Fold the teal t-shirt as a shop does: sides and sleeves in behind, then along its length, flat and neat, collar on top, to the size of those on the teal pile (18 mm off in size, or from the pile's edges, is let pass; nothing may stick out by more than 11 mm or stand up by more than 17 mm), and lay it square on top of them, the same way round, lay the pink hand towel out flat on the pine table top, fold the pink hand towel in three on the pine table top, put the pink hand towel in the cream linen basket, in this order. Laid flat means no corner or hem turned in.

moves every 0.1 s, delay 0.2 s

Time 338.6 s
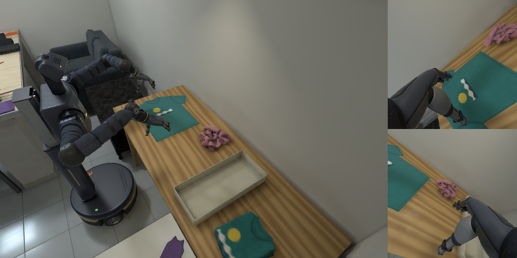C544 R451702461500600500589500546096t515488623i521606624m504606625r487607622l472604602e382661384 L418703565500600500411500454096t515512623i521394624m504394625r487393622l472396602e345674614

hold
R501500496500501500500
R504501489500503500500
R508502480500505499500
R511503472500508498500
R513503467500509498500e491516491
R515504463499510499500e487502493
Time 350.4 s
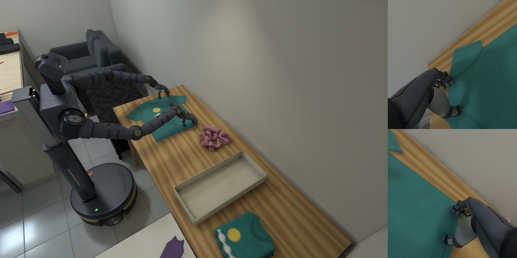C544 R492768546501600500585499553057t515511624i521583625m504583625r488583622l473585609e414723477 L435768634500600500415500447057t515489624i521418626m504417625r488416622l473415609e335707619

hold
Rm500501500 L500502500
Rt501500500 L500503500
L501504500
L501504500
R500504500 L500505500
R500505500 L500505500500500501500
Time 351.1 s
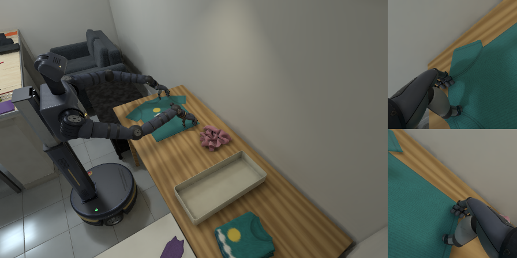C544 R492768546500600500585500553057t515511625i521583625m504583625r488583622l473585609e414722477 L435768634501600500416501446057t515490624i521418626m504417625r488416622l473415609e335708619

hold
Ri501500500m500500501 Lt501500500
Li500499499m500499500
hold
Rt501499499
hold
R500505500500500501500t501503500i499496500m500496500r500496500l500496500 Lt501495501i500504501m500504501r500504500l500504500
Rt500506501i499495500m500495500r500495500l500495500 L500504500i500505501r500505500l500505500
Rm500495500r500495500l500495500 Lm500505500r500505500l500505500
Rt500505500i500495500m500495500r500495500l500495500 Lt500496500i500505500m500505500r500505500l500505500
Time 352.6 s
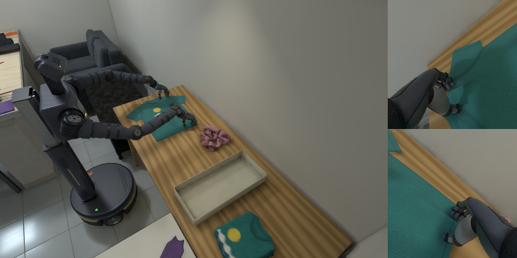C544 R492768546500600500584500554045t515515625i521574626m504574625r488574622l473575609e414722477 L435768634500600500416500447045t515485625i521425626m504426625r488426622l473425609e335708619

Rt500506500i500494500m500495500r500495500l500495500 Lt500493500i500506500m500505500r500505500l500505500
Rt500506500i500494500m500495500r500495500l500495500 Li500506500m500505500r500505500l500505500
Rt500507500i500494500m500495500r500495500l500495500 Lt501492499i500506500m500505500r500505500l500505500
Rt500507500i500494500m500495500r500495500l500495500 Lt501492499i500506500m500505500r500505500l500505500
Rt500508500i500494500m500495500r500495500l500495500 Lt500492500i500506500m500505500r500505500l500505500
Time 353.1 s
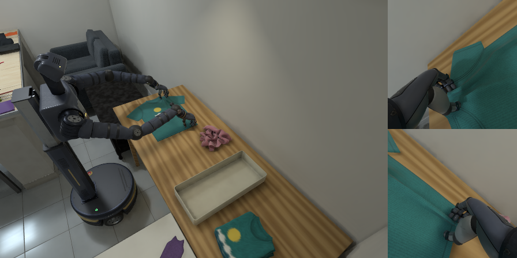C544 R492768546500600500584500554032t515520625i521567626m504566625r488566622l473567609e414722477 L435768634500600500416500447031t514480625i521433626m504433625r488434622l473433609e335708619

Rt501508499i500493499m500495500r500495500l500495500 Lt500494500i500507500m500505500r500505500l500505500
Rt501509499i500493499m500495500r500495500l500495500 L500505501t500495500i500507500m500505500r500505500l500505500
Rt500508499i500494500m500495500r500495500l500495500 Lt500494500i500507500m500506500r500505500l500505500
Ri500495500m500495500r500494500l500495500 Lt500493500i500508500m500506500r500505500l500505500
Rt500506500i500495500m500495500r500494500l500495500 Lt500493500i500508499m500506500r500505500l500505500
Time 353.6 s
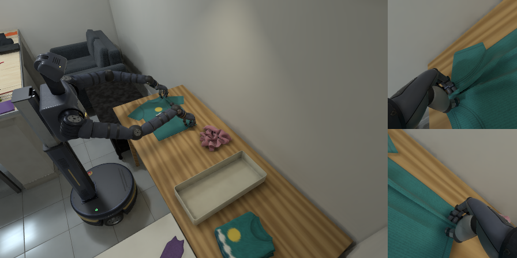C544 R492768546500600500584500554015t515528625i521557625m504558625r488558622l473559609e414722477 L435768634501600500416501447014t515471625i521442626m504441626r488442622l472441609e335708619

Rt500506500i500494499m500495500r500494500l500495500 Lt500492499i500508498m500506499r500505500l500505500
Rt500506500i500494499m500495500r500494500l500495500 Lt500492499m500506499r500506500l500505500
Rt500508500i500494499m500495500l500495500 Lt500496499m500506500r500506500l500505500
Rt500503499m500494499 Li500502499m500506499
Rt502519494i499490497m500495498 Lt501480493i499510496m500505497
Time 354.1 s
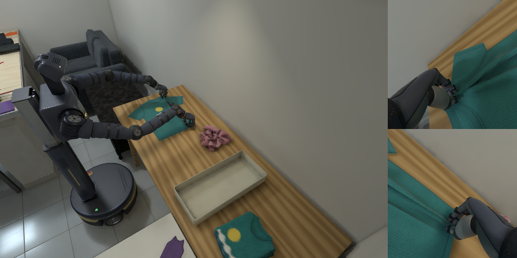C544 R492768546500600500584500554004t515533625i521552626m504551626r487549622l472551609e414722477 L435768634500600500415500447003t515467626i521449626m504448626r488450622l472449609e335708619

R501505499t504534485i498482492m501491495 Lt503466486i498517493m501507495
Rt506544477i497477488m502489493 Lt506456477i497523488m501510493
L500506501
L500506501
R501505500
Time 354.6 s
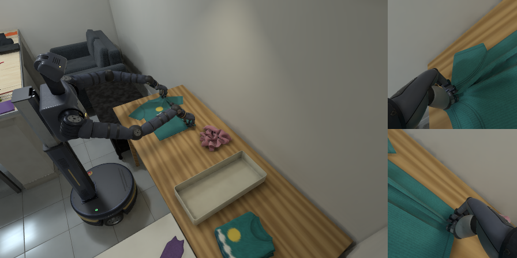C544 R492768546500600500584500554000t515535625i521550626m502549625r488547622l472549609e414722477 L435768634500600500415500447000t515465625i521449626m504449625r488453622l472452609e335708619

hold
Li497524488
R501506500 L500505501
hold
hold
hold
R501505500 L500506501
hold
hold
hold
L500505501
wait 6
L500506501
hold
hold
R501506500
hold
hold
R501501499 L500501501
R501496499 L500496501
R502489499t505541478 L501489501
R501481499 L500481501
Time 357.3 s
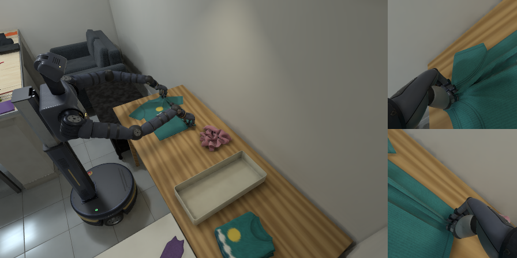C544 R492768546500600500584500554000t515536625i521551626m502548625r488547622l472549609e414722477 L435768634500600500415500447000t515464625i522449626m503449625r488453622l472452609e335708619

R501476499i497476488 L500476501501499500500
R501474500500499499500 L500475501
R501475501501499498500 L501475501501500498500
R501476500502500496500 L501476501502500496500
R502474500503500495500 L501475502503500496500
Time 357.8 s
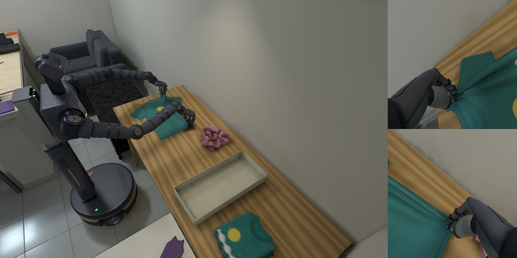C544 R492758546501600500584500554000t516537625i521552626m502548625r488547622l472549609e416720476 L436758635500600501416500446000t515464625i522448626m503449625r488453622l472452609e334703621

R502474500503500496500 L501474501503500496500
R502475501503500496500 L502475501503500496500e495490504
R503476502503500495500 L502476502503500495500e495489505
R503476502503500495500 L503476503503500495500
R503476501503500496500 L503476503503500496500
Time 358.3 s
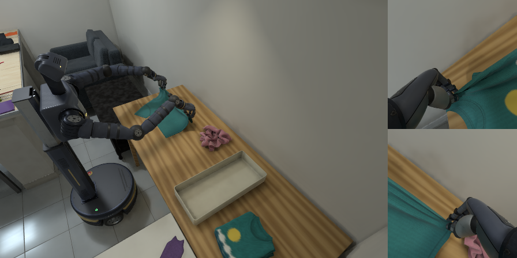C544 R494744546508600505584490554000t516538625i521552626m502549625r488547622l472549609e417718473 L437744636508600506416510446000t515464625i522448626m503449625r488453622l472452609e331699623

R504475501503500496500 L503475502503500496500
R504476502502500496500 L504475502503500495500
R504477503502500496500 L504478503502500496500
R504480503502500496500 L503481503502500497500
R503485502502500497500 L503484502502500497500
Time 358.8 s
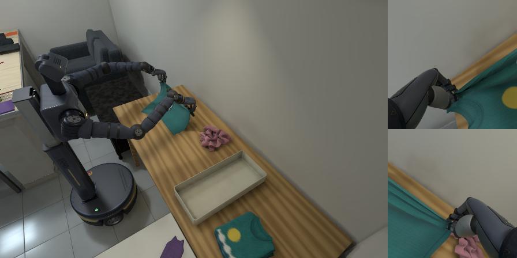C544 R496730548517598511582480553000t516538625i522552626m502549625r488547622l472549609e419715472 L439730637517598511418520447000t515464625i522448626m503449625r488453622l472452609e330694625

R502489501502500498500 L502489501
L501495500501500499500
hold
L500500500
R500500500
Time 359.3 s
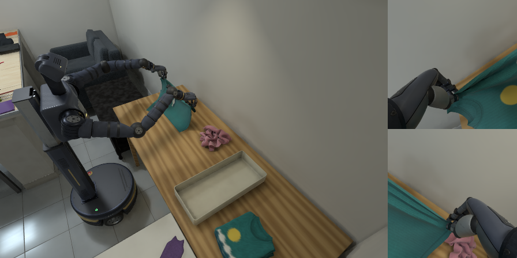C544 R498723549521597514581475552000t516538624i522552626m502549625r488547622l472549609e420713473 L440723638521597514419525447000t515463625i522448626m503449625r488453622l472452609e330692625

hold
hold
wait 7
R501495500500500499500 L500495501500500499500
R502490500501500498500 L502490501501500498500
R503484501502500496500 L503484502502500497500e501492500
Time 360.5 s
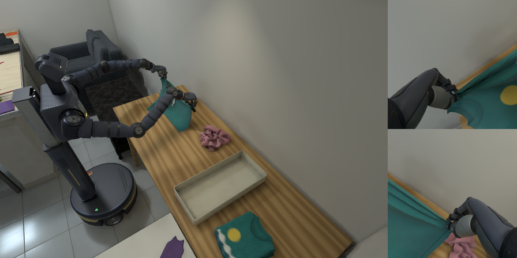C544 R498723549521597514581475552000t516538624i522552626m502549625r488547622l472549609e420713473 L441723638521597514419525448000t515463625i522448626m503449625r488453622l472452609e330692625

R504480502502500496500 L504480502503500496500e501491500
R505476503503500495500 L504476503503500495500e499491501
R506475504503500495500e502491501 L505475504503500495500
R506474503503500495500e503488501 L505474505503500495500
R506472503504500494500e503488502 L506473503503500494500t505460478
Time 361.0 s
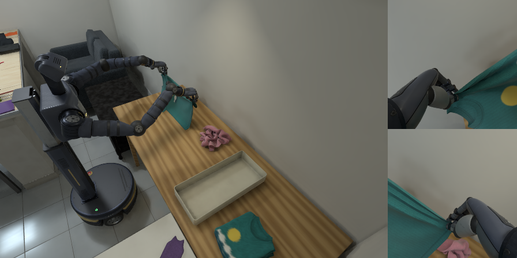C544 R500713550528594518579466551000t516538624i522552626m502549625r488547622l472549609e420710473 L443713640528594518421533449000t515463625i522448626m503449625r488453622l472452609e330689625

R505474503504501495500 L505474503503500494500
R505473503503500495500 L505474503503500495500
R505474504503500494500 L505474504504500495500
R506474504503500494500 L506474504504500494500
R506475503503500495500 L506474503503500495500
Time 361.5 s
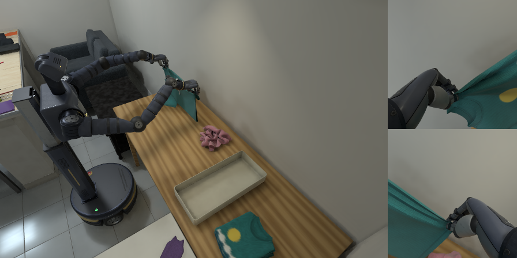C544 R504698553537590524575456549000t516538624i522552626m502549625r488547622l472549609e421703475 L447698642537590524425544451000t515463625i522448626m503449625r488453622l472452609e331684624

R505474503504500495500m503489494 L505474503503500495500
R505474503504500495500 L505473503503500494500
R506473503503500495500 L505474504503500495500
R506474504503500494500 L505474504504500495500
R505475504503501494500 L506474503504500494500
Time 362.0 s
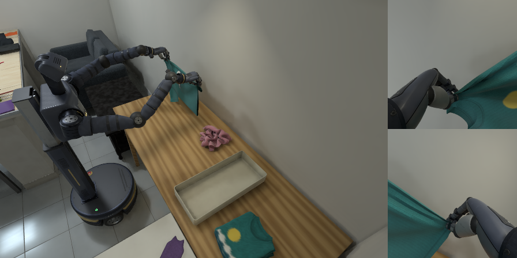C544 R507683555546584529571446545000t517538624i522552626m506550626r488547622l472549609e422697477 L450683644546584529430554454000t515463625i522448626m503449625r488453622l472452609e333681623

R505476503503501495500 L505477503503500495500
R505479502503500496500 L504480503503500496500
R503484501502500497500 L503483503502500496500
R502488501501500497500 L503488501
R501493501501500498500 L501494501501500499500
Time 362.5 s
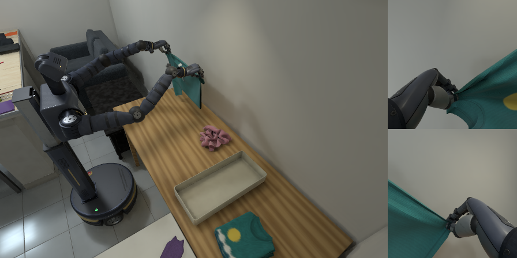C544 R511670557553578534565437542000t517538624i522552626m507550626r488547622l472549609e421688481 L453670647554577534435563458000t515463624i522448626m503449626r488453622l472452609e336677621

L500498500
hold
hold
hold
R500500499
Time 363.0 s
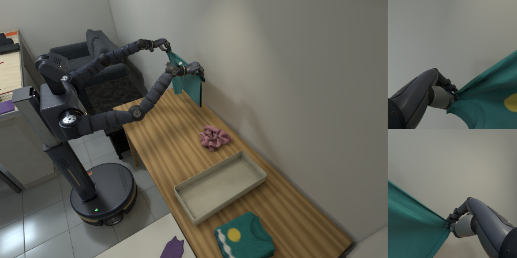C544 R511668558555576534564435541000t517538624i522552626m507550626r488547622l472549609e421688481 L454668647554577535435564459000t515463624i522448626m503449626r488453622l472452609e336676620

hold
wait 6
R500504500 L499504500
R499508500 L499508500e495501503
R499513499 L499513500
R498516498 L498516498
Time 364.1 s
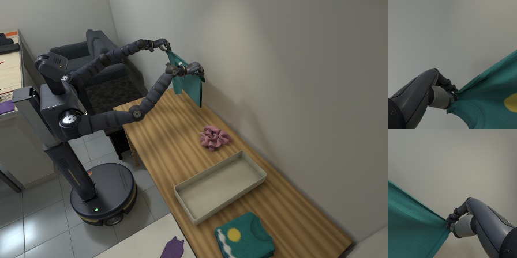C544 R511669557555576534564435541000t517538624i522552626m507550626r488547622l472549609e421688481 L454669647554577535435564459000t515463624i522448626m503449625r488453622l472452609e336677621

R497519497 L496519497
R495519496 L495518497
R492517495 L493517496
R490515494499500501500 L490516494499500501500
R488514492 L487514492
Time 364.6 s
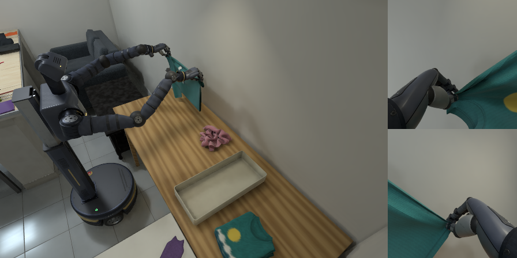C544 R510678556555576534564435541000t517538624i522552626m507550626r488547622l472549609e422697478 L452678646554577535436564459000t515463624i522448626m503449625r488453622l472452609e333681623

R485513491499500501500e501517484 L485513491499500501500
R484514489 L484513490
R484513489500500502500 L483513490500500501500e483504508
R484513490 L484513490499500501500
R484513490499499501500 L484513491499500502500
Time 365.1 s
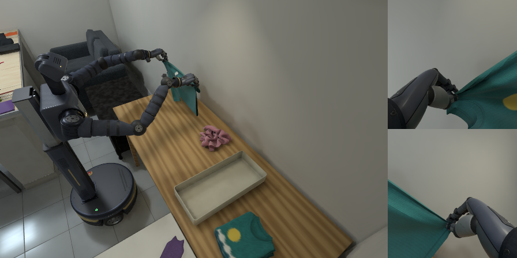C544 R502686552554578533565437542000t517538624i522552626m507550626r488547622l472549609e422708470 L445686641553578534435563458000t515463624i522448626m503449625r488453622l472452609e326686627

R486515491 L485515491
R487514491499500501500 L487514491
R487515492 L487514491
R487514492 L486515492499500501500
R486515491499500501500 L486515492
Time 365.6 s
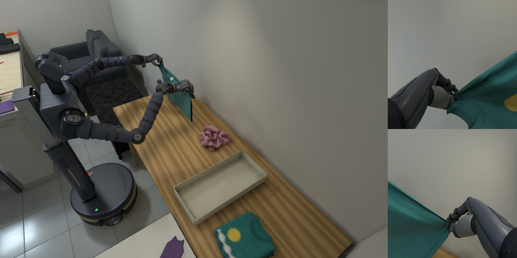C544 R494694547552579533566439543000t517538624i522552626m507550626r488547622l472549609e420717463 L437694636552579533434562458000t515463624i522448626m503449625r488453622l472452609e319689630

R486515491 L486515492
R487515491500500501500 L487515491499500501500
R487515492 L487515492
R487515492499500501500 L487515492500500501500
R487515491 L486515492500500501500e491502502
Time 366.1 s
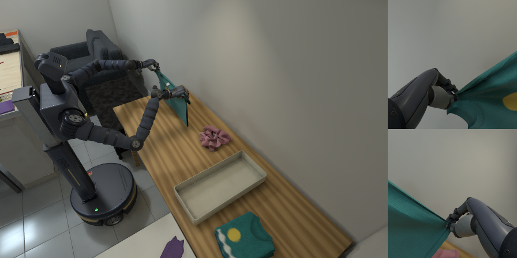C544 R486703542551580532567440543000t517538624i522552626m507550626r488547622l472549609e417725456 L429703631551580532433560457000t515463624i522448626m503449625r488453622l472452609e312693632

R487515491 L486515491499500501500
R487515492 L487514492
R487515492499500501500 L487515492500500501500
R487515492 L487515492
R487515491500500501500 L487515492499500501500
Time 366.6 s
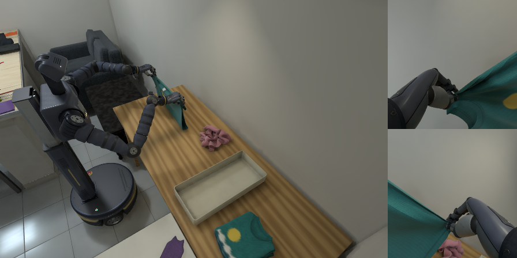C544 R479711537550580532568440543000t517538624i522552626m507550626r488547622l472549609e413732449 L422711627550581532432559456000t515463624i522448626m503449625r488453622l472452609e307696633

R487515491500500501500 L486515491
R487514491e493507486 L486515491500500501500
R486514492499500501500 L487515492
R486515492 L487515492499500501500
R487515492 L486515492
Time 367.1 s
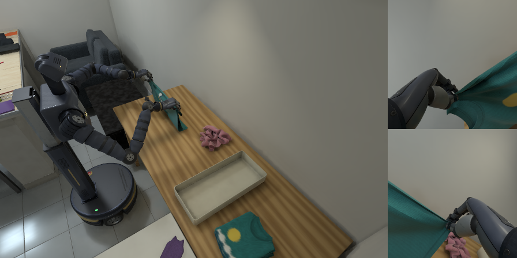C544 R472719532549581531569442544000t517538624i522552626m507550626r488547622l472549609e408738442 L414720622549582531431558456000t515463624i522448626m503449625r488453622l472452609e301699633

R487515491499500501500 L486515492500500501500
R487515491 L487515491e492501501
R487515492 L487515491499500501500
R487516492500500501500 L487514492499500501500
R487515491499500501500 L487515492
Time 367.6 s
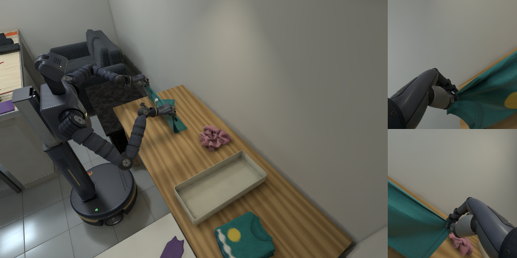C544 R464728528548582530570443544000t517538624i522552626m507550626r488547622l472549609e403742435 L407728617548582530430557456000t515463624i522448626m503449625r488453622l472452609e297702633

R487515491 L487515492500500501500
R487515492500500501500 L486515492
R487515492500500501500 L486516492499500501500
R486515491499500501500 L487515492
R486515491 L487515492500500501500
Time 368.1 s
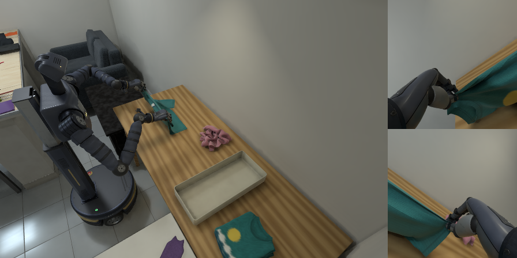C544 R457737523547583529570445545000t517538624i522552626m507550626r488547622l472549609e396746428 L400737612546583530430555455000t515463624i522448626m503449625r488453622l472452609e293704633

R487515492499500501500 L486515491
R487515492 L486515491499500501500
R487514491 L487515492
R486515491499500501500e488500485 L486515492500500501500
R486514491 L486514491500500501500
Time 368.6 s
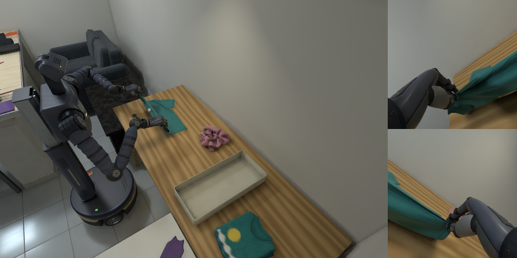C544 R449745518546584528571446545000t517538624i522552626m507550626r488547622l472549609e389749422 L392745607545584528429554454000t515463624i522448626m503449625r488453622l472452609e289707632

R486514491500500501500 L486514491499500501500
R486514491 L486514491
R486514491499500501500 L486513491e496503499
R486514491 L486513491500500501500e497503499
R486513491 L486513491e496504499
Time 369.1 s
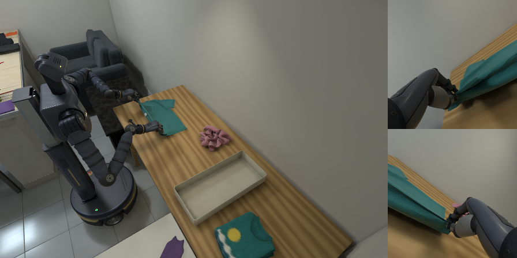C544 R442753513544585528572448546000t517538624i522552626m507550626r488547622l472549609e381750414 L384753603544585528428552454000t515463624i522448626m503449625r488453622l472452609e285710631

R485513491500500501500 L485513491499500501500
R485512491 L485513491
R486511491499500501500 L486512492500500501500
R488510492 L487510493
R491508494 L490508494
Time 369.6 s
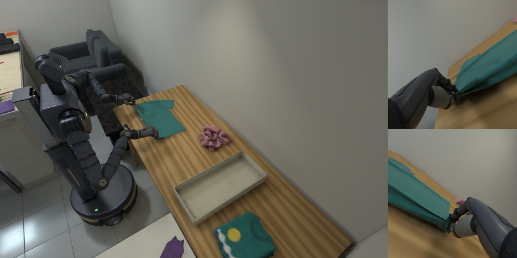C544 R433760508543586527573449546000t517538624i522552626m507550626r488547622l472549609e372750408 L376761597543586527427551454000t515463624i522448626m503449625r488453622l472452609e283713630

R493506496 L493506495
hold
hold
hold
R500500499
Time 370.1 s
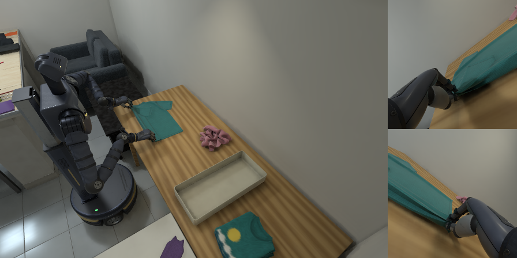C544 R429764505543586527573450546000t517538624i522552626m507550626r488547622l472549609e367750404 L372764594543586527427551454000t515463624i522448626m503449625r488453622l472452609e281715629

hold
Rt502534482i497480490m498491494r499503500l499503500 Lt504465483i497520491m502508496r499497500l499497500
Rt500512494i499498498m498505499r499511501l497513502 Lt502488495i499502498m501493499r499485502l497486502
Rt498485500i499520500m498521500r498530502l498526501 L499499500t500514499i499480500m501482500r499474502l499473501
Rt498473501i499524500m500524501r499530501l500527500 Lt500524500i500475500m500478500r500471500l502470499
Rt498470501i499522499m500521500r501520499 Lt500529501i499477499m500482500r501480498l502481498
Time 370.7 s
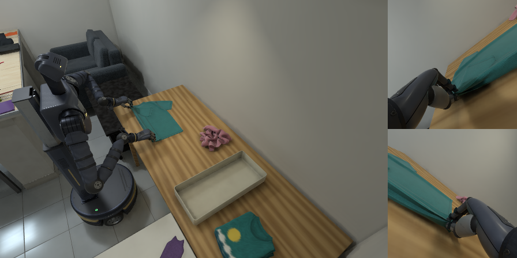C544 R429764505543586527573450546000t517539624i522554626m504552626r487551622l471553610e367750404 L372764594543586527427550454001t515463624i522447626m504446626r487449622l471447610e281715629

Rt499484500i500514499m500514499r502508498l501510499 Lt500516501i499486499m500487500l502491498
Rt500496499i500505499m500507499l502505499 Lt500505500i499494499
Lt500499500i500498500l501498500
hold
hold
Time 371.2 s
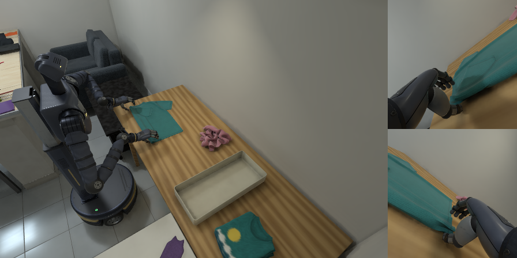C544 R429764505543587527573450547053t515513624i521580625m504580625r488581622l472582610e367750404 L372764594543586527427550454053t515488625i521419625m504420625r487419622l472418609e281714629

hold
R499499500
hold
R500499500 L500499499
R500499500 L499499499
L499499500
R499499499 L499499500
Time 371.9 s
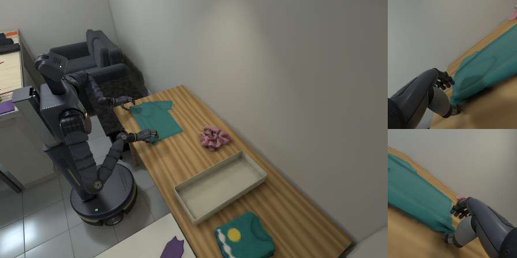C544 R429764505543587527573450547053t515513624i521580625m504581625r488581622l473582609e367750404 L372764594543586527427550454052t515487625i521419625m504420625r487419622l473417609e281714629

hold
R500499499 L500499500
R500499500 L500499500
R499499500
R499499500 L500499500
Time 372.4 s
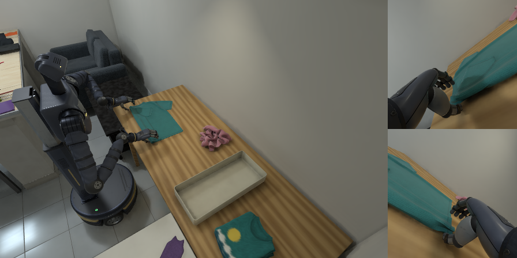C544 R428764505543587527573450547053t515513624i521580625m504581625r488581622l473582609e367750404 L371764594543586527427550454052t515487625i521419625m504420625r487419622l473417609e281714629

hold
hold
hold
R495499497 L494499497
R490498493500500501500 L489498494499500501500
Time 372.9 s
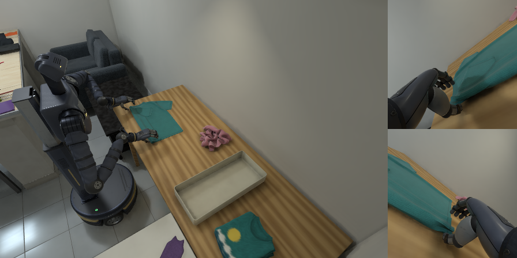C544 R428763505543587527573450546053t515513624i521580625m504581625r488581622l473582609e367750404 L371763594543586527427550454052t515487625i521419625m504420625r487419622l473417609e281714629

R488496491499500501500 L488496493
R489495491499500502500 L492497495499500501500
R494496495
hold
R500500500
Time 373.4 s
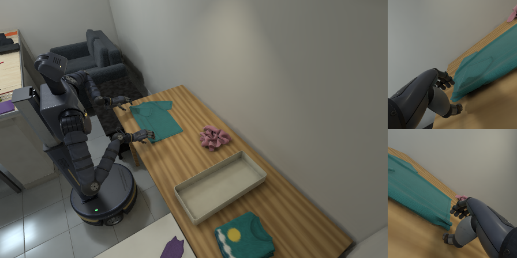C544 R423761501541588526574452547053t515513624i521580625m504581625r488581622l473582609e365747400 L367762592541587526426549453052t515487625i521419625m504420625r487419622l473417609e279714629

L499500500
R500499500 L499499500
R500495500e504493499 L500495500e502493501
R500487500e504484499 L501487500e502485501
R500480500e502480500 L500480500e501480500
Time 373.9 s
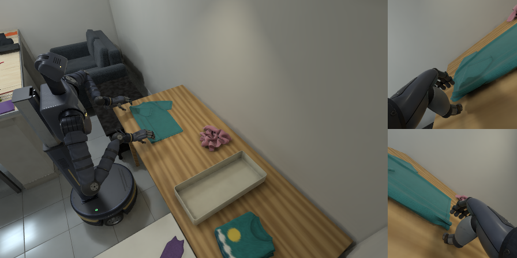C544 R423761501540588526574452547053t515513624i521580625m504581625r488581622l473582609e365747399 L367762592541587526426549453052t515487625i521419625m504420625r487419622l473417609e279713629

R500477500e501480500 L499477500e500479500
R500478499e501480500 L500478500e500480500
R500484500e499481500 L500484500e500482499
R500492500e498488500 L500492500e501489499
Re498496500
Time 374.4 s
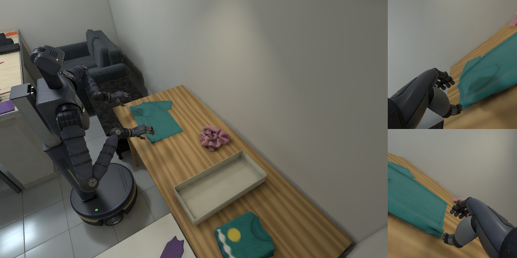C544 R423750501541588526574452547053t515513624i521580625m504581625r488581622l473582609e367737399 L367751592541587526426549453052t515487625i521419625m504420625r487419622l473417609e279703630

hold
R500500500
hold
Rt500502500i500499500m500498500r500498500l500499500 Lt500498500i500502500m500501500r500502500l500502500
R503500503499500501500t500505500i500498500m500499500 L503500501499500502500t500495500
R508500507497500503500t500502500i500499500m500499500 L507500504498500504500t500499500r500501500
R513501510496500506500m500499500 L512501506497500506500m500501500
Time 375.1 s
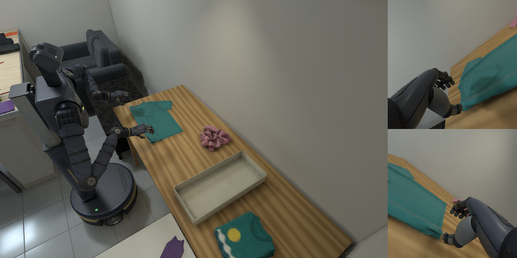C544 R423749501541588526574452547052t515513624i521580625m504580625r488581622l473582609e366734399 L367750592541587526426549453052t515486625i521420625m504420625r487419622l473417609e279700630

R516502513496500508500 L516502508496500507500
R518505515494500509500 L517504508495500509500
R518507516493499510500 L517506509494500510500
R517508514494499510500 L516507509493500511500
R515510512494500510500 L515508508493500511500
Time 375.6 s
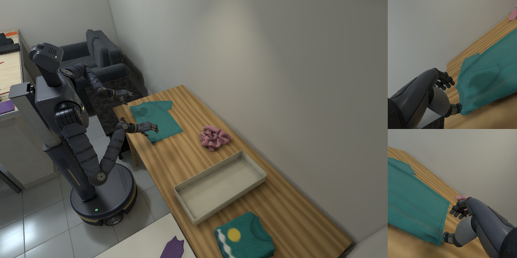C544 R430751506530594518579465550049t515515624i521579625m504579625r488579622l473582609e378736409 L373751595530593520421536450049t515485625i521421625m504421625r487421622l473419609e284699631

R513512510494500510500 L513510506494500510500
R512513509494500511500 L511512506494500510500
R510515507494500510500 L509515505494500510500
R507517505494500508500 L508516505494500509500
R505515503495500507500 L505515503495500507500
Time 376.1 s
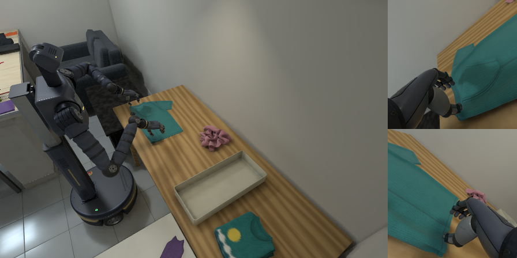C544 R437757513510599507583488554049t515515624i521579625m504579625r488579622l473582609e389737423 L380757599510599507416512447049t515485625i521421625m504421625r487421622l473419609e291697631

R503512502497500505500 L503512502497500504500
R502506501499500502500 L501507501499500502500
R500502500
hold
L500500500500500500500
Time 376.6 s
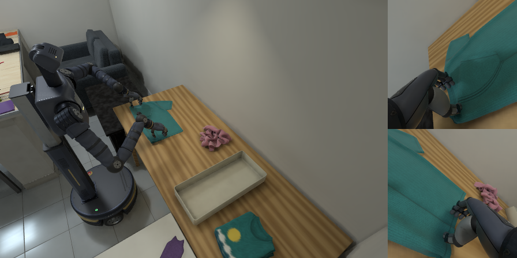C544 R440764514499600499584502554049t515515624i521579625m504579625r488579622l473582609e392737428 L382764600499600499416499446049t515485625i521421625m504421625r487421622l473419609e295699631

L500500500
hold
L500500500
R500501500 L500501500
R500502500
L500501500
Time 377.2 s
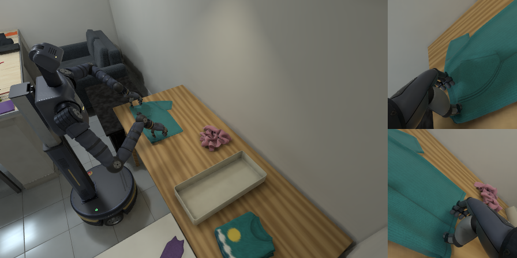C544 R439764514499600499584501554049t515515624i521579625m504579625r488579622l473582609e392737428 L382764600498600499416498446049t515485625i521421625m504421625r487421622l473419609e295699631

hold
R500501500
L500501500
hold
R500501500
hold
